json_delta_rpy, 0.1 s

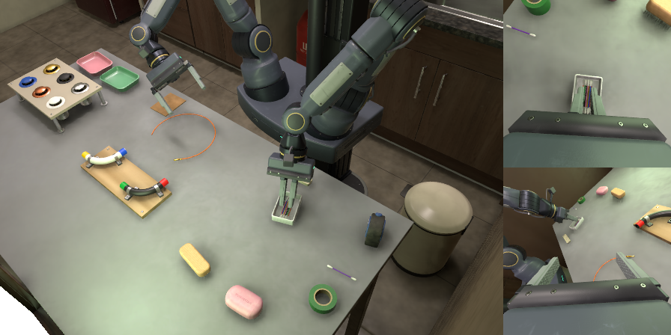R 413 -106 165, 7 87 -50, 85 -31 -43, 110. L 416 300 44, 42 24 -88, 49 -87 0, 12. Camera 874 746 901, -41 -52 -75, -73 68 -7

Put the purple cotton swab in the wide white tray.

{"left": {"position": {"x": 1.9, "y": 8.2, "z": 6.8}, "rotation": {"roll": 0.0, "pitch": 0.0, "yaw": 3.5}, "grip": 0.22}}
